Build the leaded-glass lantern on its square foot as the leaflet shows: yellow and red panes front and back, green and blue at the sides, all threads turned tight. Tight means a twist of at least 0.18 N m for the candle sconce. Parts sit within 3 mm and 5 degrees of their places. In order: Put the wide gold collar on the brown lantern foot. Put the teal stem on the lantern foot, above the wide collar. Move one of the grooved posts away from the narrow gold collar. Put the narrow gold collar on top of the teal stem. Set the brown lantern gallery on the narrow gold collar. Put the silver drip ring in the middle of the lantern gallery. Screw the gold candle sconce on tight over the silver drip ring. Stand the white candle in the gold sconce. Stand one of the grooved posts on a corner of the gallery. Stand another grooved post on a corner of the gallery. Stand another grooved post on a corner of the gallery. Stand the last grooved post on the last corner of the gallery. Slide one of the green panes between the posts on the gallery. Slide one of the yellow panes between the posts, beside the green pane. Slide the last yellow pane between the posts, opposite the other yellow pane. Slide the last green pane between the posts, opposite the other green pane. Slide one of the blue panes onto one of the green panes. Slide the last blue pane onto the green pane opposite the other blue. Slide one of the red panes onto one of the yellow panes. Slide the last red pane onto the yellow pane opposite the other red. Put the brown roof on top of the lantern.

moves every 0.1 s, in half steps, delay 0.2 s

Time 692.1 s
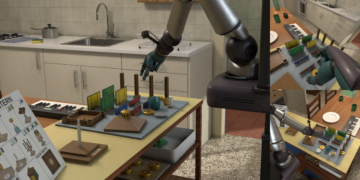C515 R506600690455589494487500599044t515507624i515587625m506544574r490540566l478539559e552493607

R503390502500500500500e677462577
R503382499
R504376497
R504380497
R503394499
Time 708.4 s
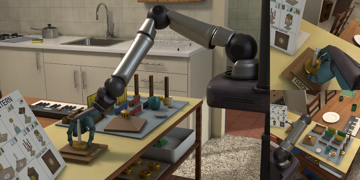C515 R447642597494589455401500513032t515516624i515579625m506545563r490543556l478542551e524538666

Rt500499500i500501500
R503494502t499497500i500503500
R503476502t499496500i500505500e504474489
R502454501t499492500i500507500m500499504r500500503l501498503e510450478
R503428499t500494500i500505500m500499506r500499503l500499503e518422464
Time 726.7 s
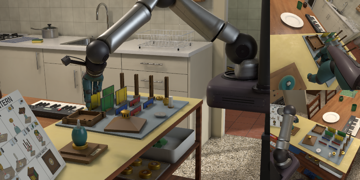C515 R454608617489599500479498598029t515516624i515577625m506544574r490540566l479539560e526515636

R550486619502480497500t500502500i500496500e570454564
R550488619502480497500t500503500e573456559
R551488622501478498500t500502499i500495499r500500499e576458553
R552492620501478498500t501510498i501488497m500500498r500500497l500501498e577464547
R552492620501478498500t500504499i500496499m501500500r500500499l500500499e577468543
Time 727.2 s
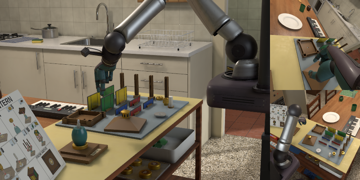C515 R464606643492600499464498593017t515524625i515569626m506544574r490540566l479539560e542503652

R553494619501478498500t500508499i500493499m500500498r500500498l500500498e574472539
R553494619503476499500t499496501i499507502m500500501r500500502l500500501e574476536
R556496618503476499500e571480533
R556496618503476499500m500500502e568486531
R556496618501476498500e564490529
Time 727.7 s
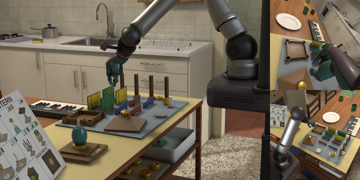C515 R475605670493600499448497585009t515530624i515563625m506543573r490540565l479539558e559496662

R556498618501476498500e561494529
R556500618503476499500e558500532
R557500616503478499500e555506537
R557502616503478499500e556512543
R559502617503478499500e562522553
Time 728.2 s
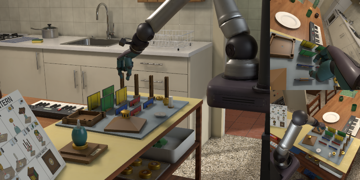C515 R487605696495600499433497574014t515526624i515568626m506544574r490540566l479539559e573493668

R560504615503478499500e574536568
R560506615503478499500e590554582
R560508615503480499500e601574590
R560512615503480499500
R561514614503480499500
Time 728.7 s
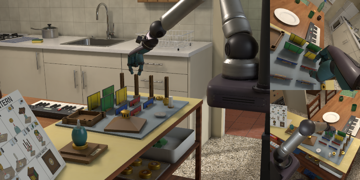C515 R499606722496600500422497562014t515526624i515568626m506544575r490540566l479539559e588499682

R562518612503482499500
R559524608503484499500e585614561
R557536603502486501500
R552548588502488501500
R536556559
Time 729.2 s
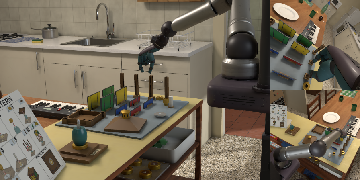C515 R512610748497600501414497551014t515526624i515568626m506544575r490540566l479539559e610521699

R518552529503496499500
R506534506
hold
hold
hold
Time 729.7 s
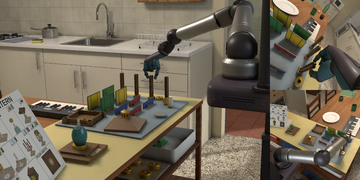C515 R518620759497600501412496547014t515526624i515568626m506544575r490540566l479539559e616538705

hold
hold
R499498497
R498498495
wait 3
Rt500505500i500494500
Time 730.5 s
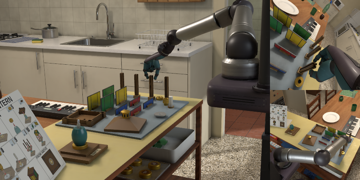C515 R518621758497600502412496547014t515526624i515568626m506544575r490540566l479539559e616537705

hold
Rt500505500i500494500
Rt500504500i500494500
Rt500503500i501494500
Rt500504500i501493500
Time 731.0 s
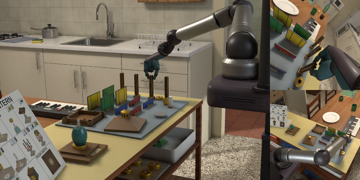C515 R518621758497600502412496547007t515531624i515562626m506544574r490540566l479539559e616537705

Rt501503499i501495498m500500499r500500499
Rt501509497i501491496m500500497r500500497l500500498
Rt501513495i502487494l501500497
Rt501514496m500500497r500500497
R499494497t501514496m500500497r500500497l501501498
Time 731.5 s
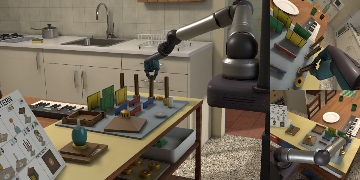C515 R518621758497600502412496547004t515532624i516558625m506544573r490540564l478539558e616537705

R500478496m500500497r500500497l501500498
R495464493t502514496m500500497r500500497l500500498
R474462481
R452474467t502513496i502487496m500500497r500501497l500500498e467476498
R447500464
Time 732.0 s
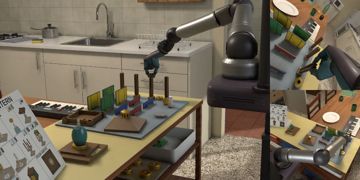C515 R517617758497600502412496547003t515533624i516558625m506544568r490540560l479540555e616536705

R461522471m500500497r500501497l500501498
R481524485
Rm500500497r499501498l500501499
R500500496
hold
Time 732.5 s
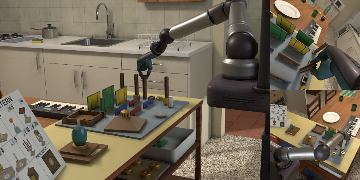C515 R508619752497600502412496547003t515533624i516558626m507544565r490541557l478541552e609533705

Rm500501499r500502499l500501499
R501500498
R501502498
R501506498
R499508497
R499510497
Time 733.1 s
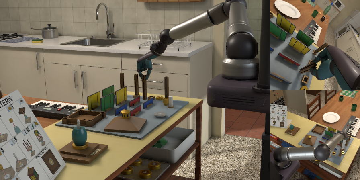C515 R508619752497600502412496547004t515533624i516558626m507545563r490543556l478542551e609533705

hold
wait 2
Rt502510497i502490496
R501496498t501503499i501497499
Rt500499500i500501500
R501492498t499497500i499503500
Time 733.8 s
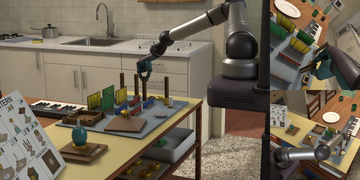C515 R508621752497600502412496547004t515533624i516558626m507545563r490543555l478542551e608534706

R504470497500498500500t500495500i499505500
R508448498500492500500t500483500i499519499m500499505r500498504l501498504
R518442501498478499500t500485500m500499504l500499503
R526454503498466499500m500499508r500498507l501498506
R528472504498458499500t500497500i500504500m500499507l500499503
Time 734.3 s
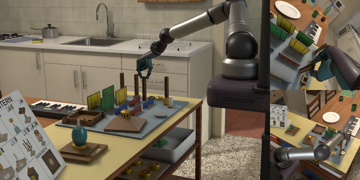C515 R509617752497600502411496545015t515526624i515566626m507545563r490543556l478541552e610533705

R528484504500454500500m500500506r500500502l500500503
R523492504500454500500r500500502l500500502e519572515
R523496504500454500500m499500502r500500502l501499502
R524500502501454498500l501499502
R524502502501452498500m500500501r500500502
